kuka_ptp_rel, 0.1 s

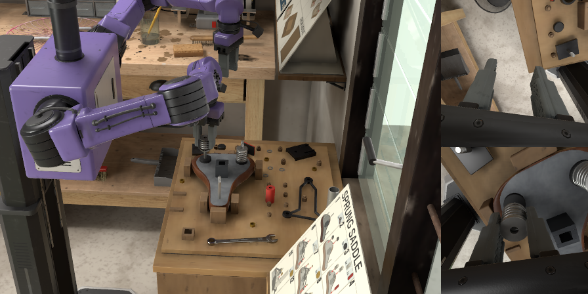R joints 107 -3 75 94 82 86 -7, 360 126 917, 0 1 -100, 97 -26 -1, 30. L joints 153 77 41 119 66 119 -28, 410 349 1037, 0 0 -100, -43 -90 0, 44. Torso joints 722. Base. Camera 495 -1299 1793, -5 85 -53, 100 7 1

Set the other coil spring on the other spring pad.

R: GRIP(24.4)
